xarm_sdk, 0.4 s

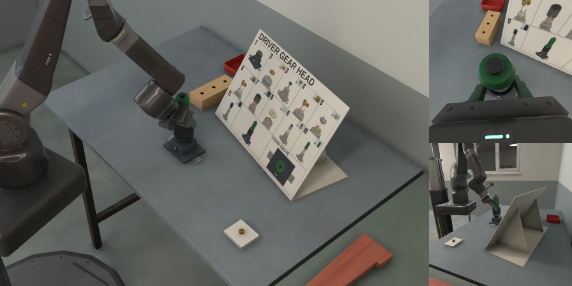R 443 -247 891, 62 8 -78, 13 -99 0, 57. Base. Camera -606 -1080 2022, 61 42 -67, 57 -82 0
arm.set_servo_cartesian([443.2, -246.7, 891.2, 180.0, -38.9, 7.5])
arm.set_gripper_position(441)
base.move(0.0, 0.0, 0.0)

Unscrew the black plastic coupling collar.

arm.set_servo_cartesian([444.5, -246.2, 891.5, 179.4, -39.0, 28.2])
arm.set_gripper_position(369)
base.move(-0.2, 0.0, 0.0)
